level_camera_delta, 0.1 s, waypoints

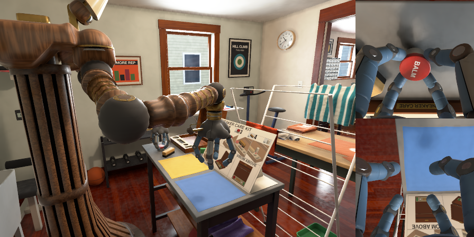R 139 347 718, -1 100 -1, 37 1 93, 75, tips 0 -48 179, 48 0 179, 0 47 179, -47 0 179. L -144 504 1308, 0 100 0, -94 0 35, 50, tips 0 35 180, 34 0 180, 0 -34 180, -35 0 179. Base. Camera 539, -1 22 98, 100 3 0

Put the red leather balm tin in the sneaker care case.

R500499501500500500499t500500500i500500500m500500500r500500500 L500490500500500499485t500487494i482500492m501519492r517499493 B500500500
